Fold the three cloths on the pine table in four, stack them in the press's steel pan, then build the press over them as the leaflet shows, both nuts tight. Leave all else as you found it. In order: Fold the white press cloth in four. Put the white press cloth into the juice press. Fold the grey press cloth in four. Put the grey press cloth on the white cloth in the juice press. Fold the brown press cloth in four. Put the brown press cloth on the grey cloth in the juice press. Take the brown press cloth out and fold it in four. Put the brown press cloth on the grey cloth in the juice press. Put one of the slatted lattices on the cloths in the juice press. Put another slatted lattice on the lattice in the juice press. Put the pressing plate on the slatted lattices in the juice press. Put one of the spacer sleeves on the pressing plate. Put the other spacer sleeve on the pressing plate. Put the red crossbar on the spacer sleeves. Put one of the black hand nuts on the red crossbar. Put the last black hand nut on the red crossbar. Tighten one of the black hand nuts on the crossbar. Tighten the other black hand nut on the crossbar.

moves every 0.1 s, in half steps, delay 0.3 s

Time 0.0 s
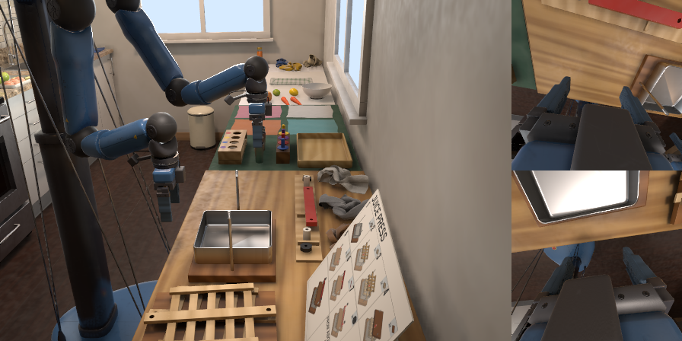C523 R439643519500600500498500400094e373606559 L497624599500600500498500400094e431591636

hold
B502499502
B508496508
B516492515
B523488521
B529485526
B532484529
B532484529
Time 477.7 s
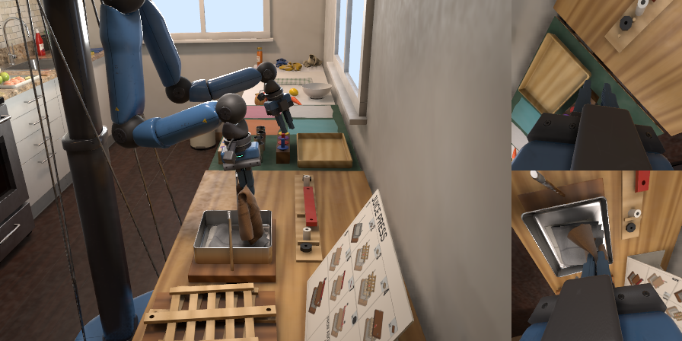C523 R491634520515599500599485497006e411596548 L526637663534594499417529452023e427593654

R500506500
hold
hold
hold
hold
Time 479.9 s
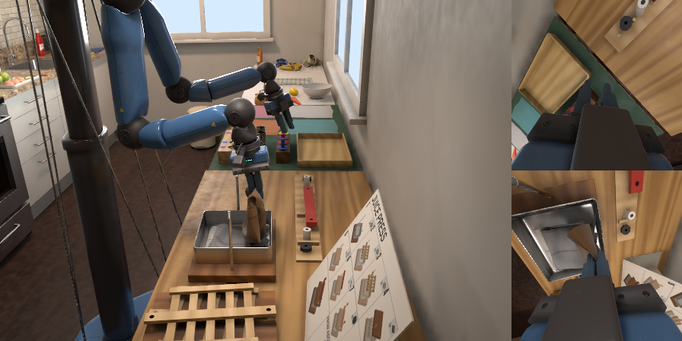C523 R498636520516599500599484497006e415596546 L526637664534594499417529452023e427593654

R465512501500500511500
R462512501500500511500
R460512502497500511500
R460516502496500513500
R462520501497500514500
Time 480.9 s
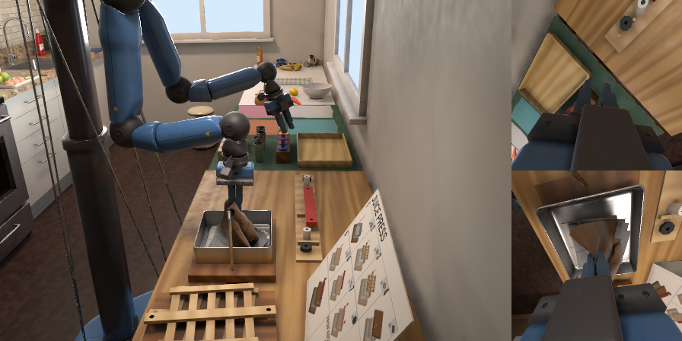C523 R480646520494600496600506497006e409595548 L526637664534594499417529452023e427593654

R477528500500500511500
R482528501500500508500
R484528501500500508500
R486526500500500508500
R489522500500500506500
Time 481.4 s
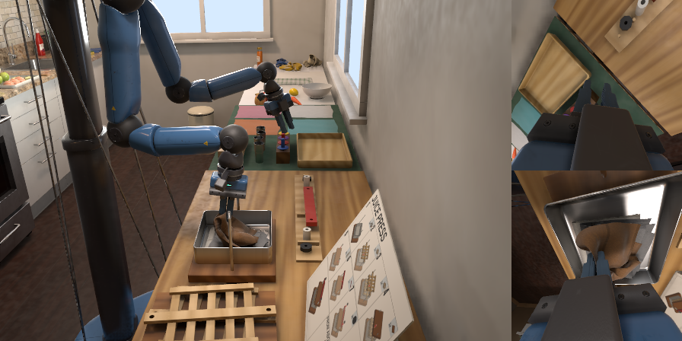C523 R474654520485599495599515497006e407595549 L526637664534594499417529452023e427593654

R492518500500500506500
R494512500
R497508500500500503500
R499506501
hold
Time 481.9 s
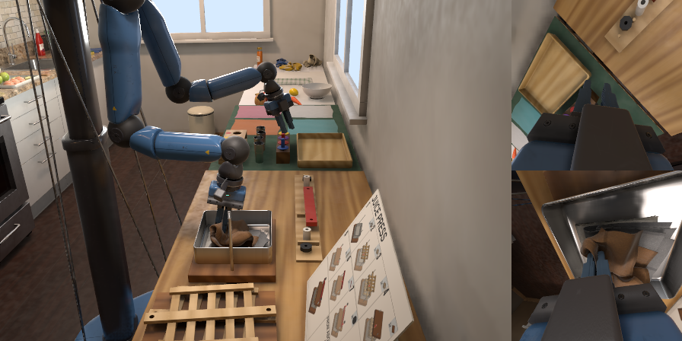C523 R471660521478598495598521497006e408595548 L526637664534594499417529452023e427593654

hold
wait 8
R499500499501500501503
R497502500
R497504500499500501510
R494504500499500501500
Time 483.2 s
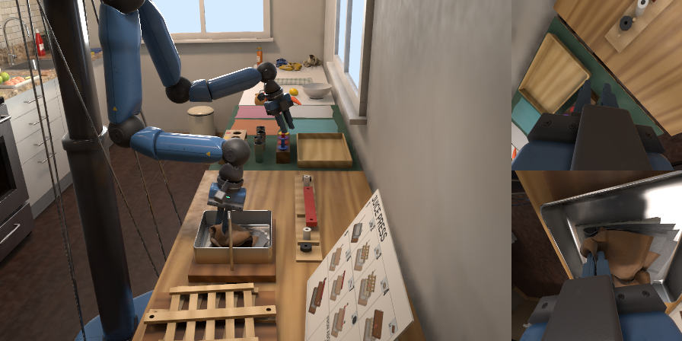C523 R471661521478597495597522497006e408595548 L526637664534594499417529452023e427593654

R494502500501500501508
R493502501501500501500
R490502501500500503500
R483500500
R479500501500500503500
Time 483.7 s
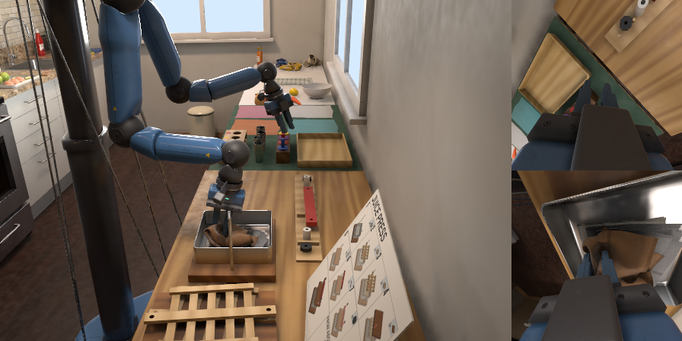C523 R470662521476597496597524497020e408595548 L526637664534594499417529452023e427593654

R479500501500500506500
R484500501499500504503
R496492501499500499500
R506480500500500494500
R514466497502500493500
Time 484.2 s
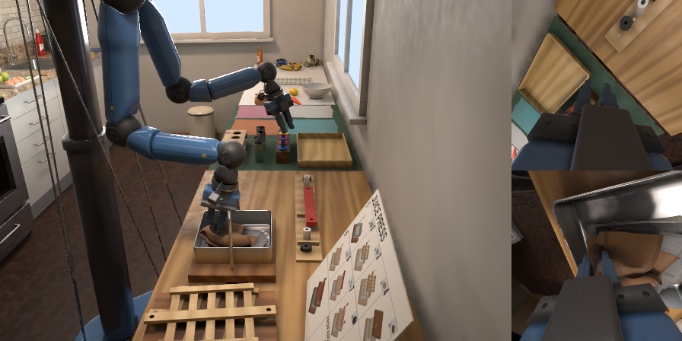C523 R465662521473596496596527497020e406595549 L526637664534594499417529452023e427593654

R518458499502500493496
R523458500500500492500
R525462500500500489492
R528466501500500486500
R532468502500500486497
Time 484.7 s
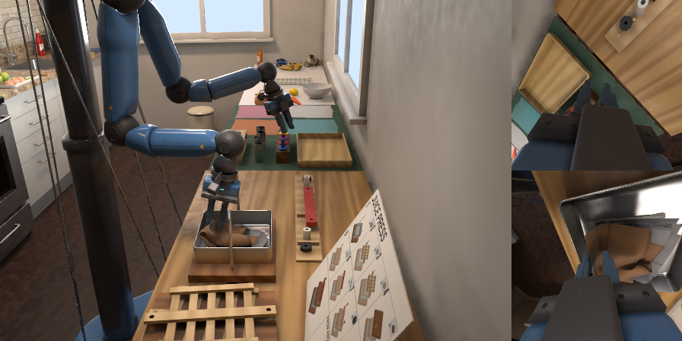C523 R468654521479598496598521497023e405595550 L526637664534594499417529452023e427593654

R534472503502500487500
R531474503502500490500
R525480503500500492500
R520486503502500493500
R510492502501500496500
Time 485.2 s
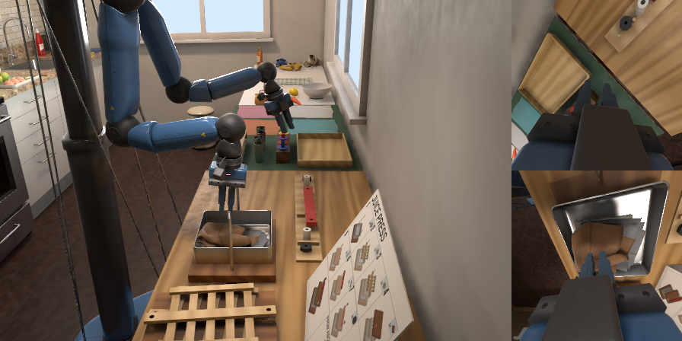C523 R476645521491599496600509497012e406595549 L526637664534594499417529452023e427593654

R503498500499500499503
hold
hold
hold
R500500500500500500495
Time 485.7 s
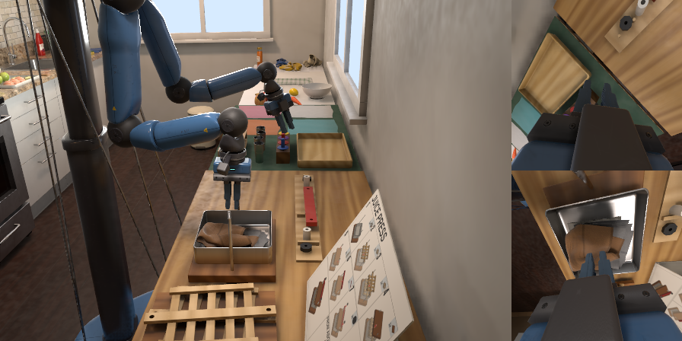C523 R480643522495600496600505497012e407595548 L526637664534594499417529452023e427593654

hold
hold
hold
hold
hold
hold
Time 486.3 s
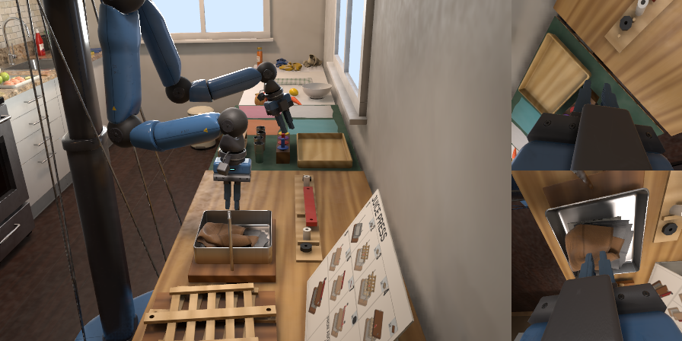C523 R480643522495600496600505497010e407595548 L526637664534594499417529452023e427593654

hold
R504506501499500501500
R510516502493500504503
R514522500489500505500
R517526500487500507490
R516530499486500508500
R513532499484498510500
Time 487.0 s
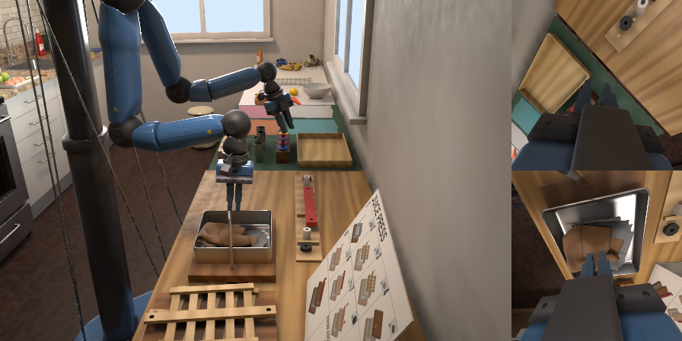C523 R481645522493599492600507497010e409595548 L526637664534594499417529452023e427593654

R509532497486498508500
R507532496487500504500
R504534493489500503500
R503532492490500504500
R502524490490500504500
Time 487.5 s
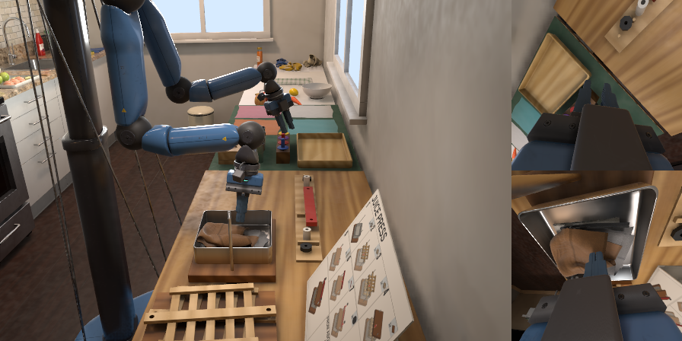C523 R485655521485596478599514496000e415596545 L526637664534594499417529452023e427593654

R502516490491498503500
R500508486
R499502484
R498500480
R499500476
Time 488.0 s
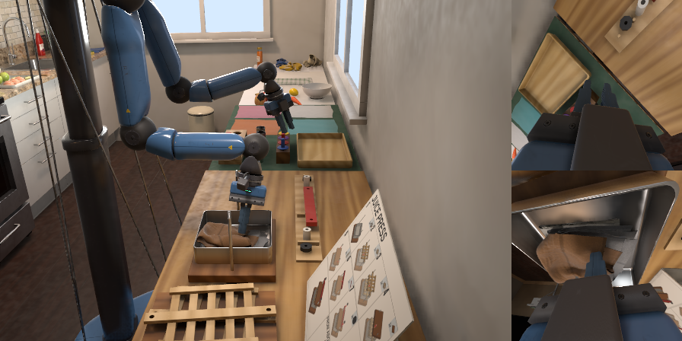C523 R486661519482594470598517495000e417596545 L526637664534594499417529452023e427593654

R499500476
R498500474
R499500473497500500500
R500500475496500501500
R500498475496500501500
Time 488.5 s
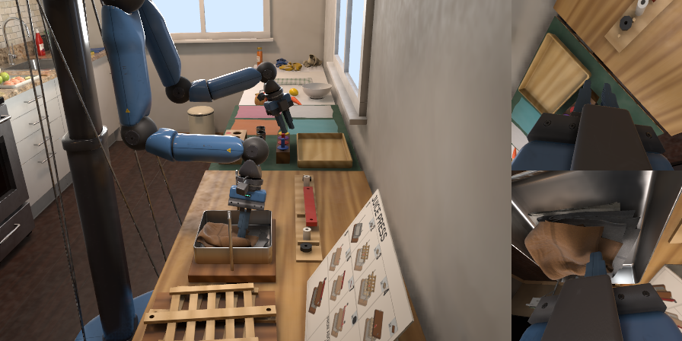C523 R485661512482594470598517495000e418596545 L526637663534594499417529452023e427593654

R501498472494500500500
R498498472493500501500
R498498477494500503500
R500498486496500501500
R500494494
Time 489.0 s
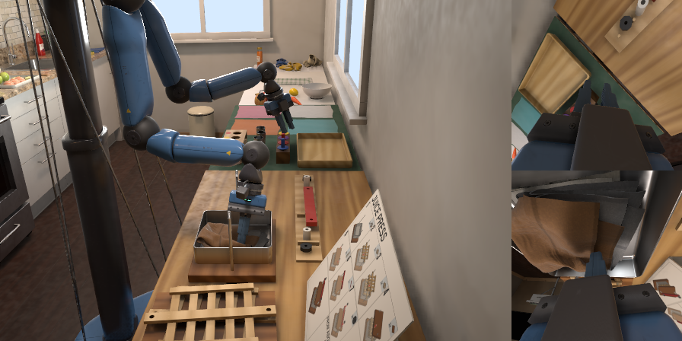C523 R485661505482592467598517495000e419596545 L526637664534594499417529452023e427593654

R501482504501500499500
R503468514504500499500
R505460520507500499500
R505458523507500499500
R507464524510500496500
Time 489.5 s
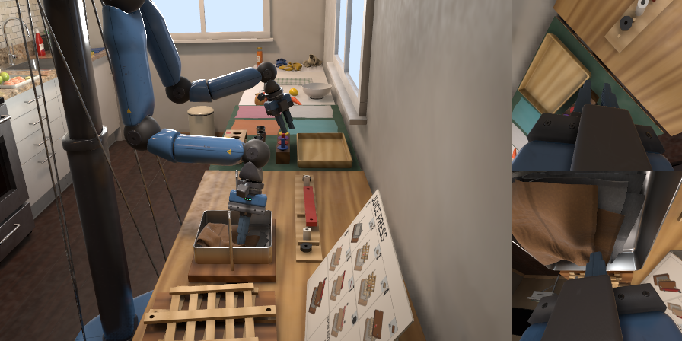C523 R486658504481592465598518494000e420596544 L526637663534594499417529452023e427593654

R509472524514500495500
R512478527517502492500
R516482529519502490500
R516486529517500492500
R517488526514500492500
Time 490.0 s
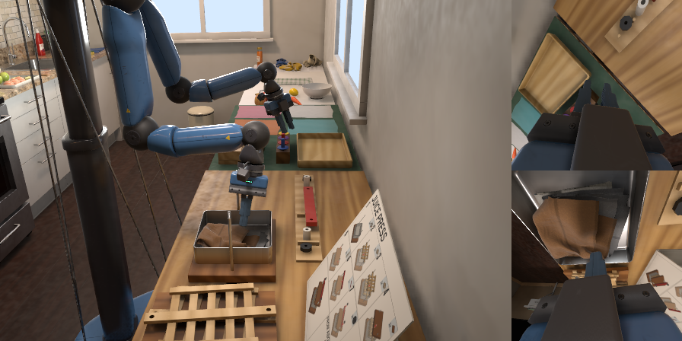C523 R488649510485596475599514496000e419596545 L526637664534594499417529452023e427593654

R512492521513500493500
R507496516510500496500
R503498509
hold
hold
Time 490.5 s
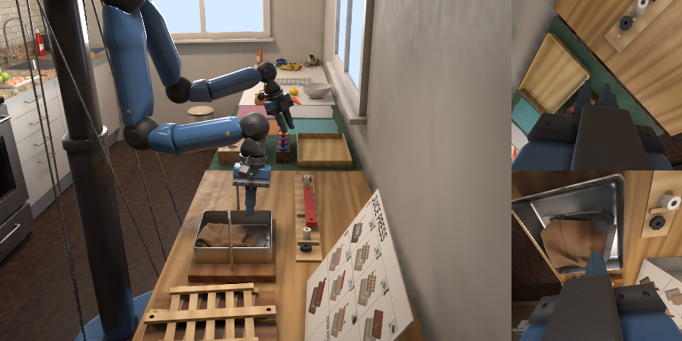C523 R492645518493599489600507497000e420596544 L526637664534594499417529452023e427593654

R500500500
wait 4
R500500500501508499510
R500502500503516497508
R500502500503524497500
R500504500503528497511
R501504499503532497500
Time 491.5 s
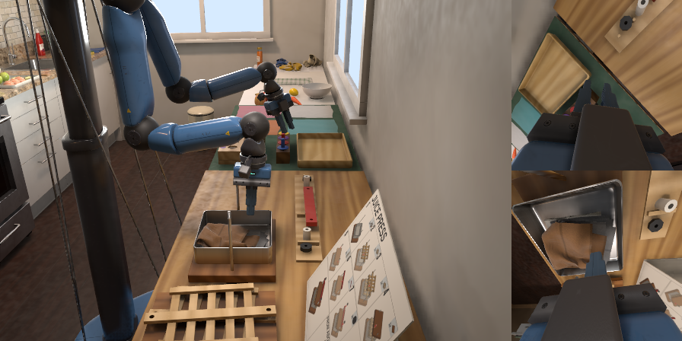C523 R492645518493599490600507495000e420596544 L526637664534594499417529452023e427593654

R501504499503536494510
R501506501503536494500
R501508501504536496505
R501508499504536496500
R501506499504534496505
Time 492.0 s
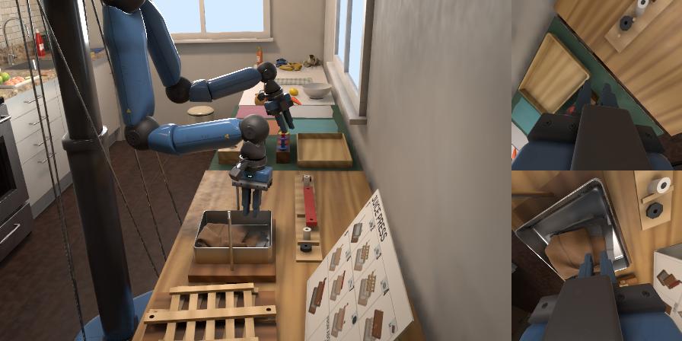C523 R492647518494600495594504467016e420596544 L526637663534594499417529452023e427593654

R500508500504534496500
R500508500504536496504
R501508501504536496500
R501508501503536497500
R501508499501536499500
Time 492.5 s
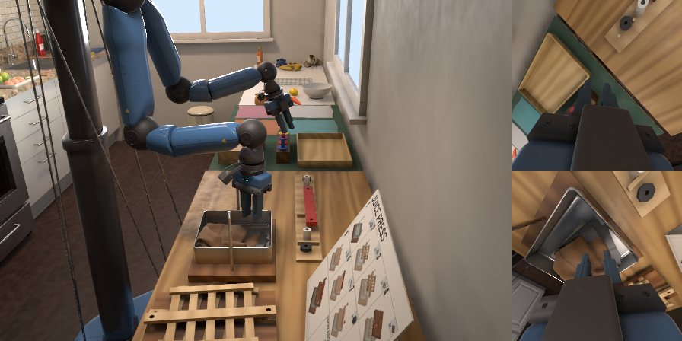C523 R493649518498600501576502435030e419596545 L526637663534594499417529452023e427593654

R501508499503536500500
R501510499501536501500
R501510499501536501503
R500512500501536501500
R500512500501536501504
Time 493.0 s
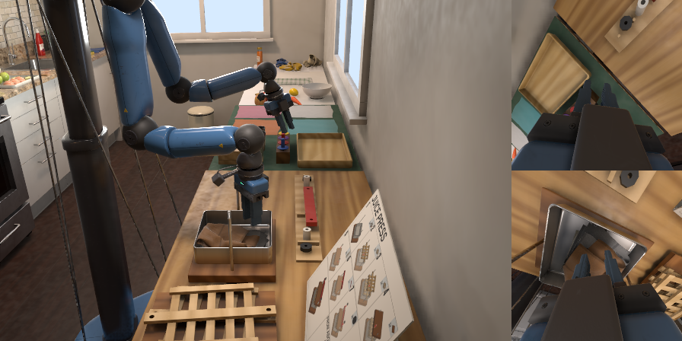C523 R493652518500600504548504412030e419596545 L526637664534594499417529452023e427593654

R500512500501536501500
R501512499501536501500
R501514499501534501500
R500514500501534501500
R500514500503536500500
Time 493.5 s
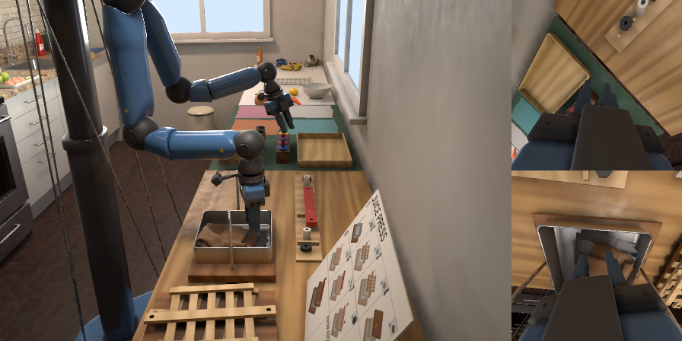C523 R493655518500600505515505401034e419596545 L526637664534594499417529452023e427593654

R500516500503534500503
R499518501500522500500
R499518501500510500500
R500518500
R500520500
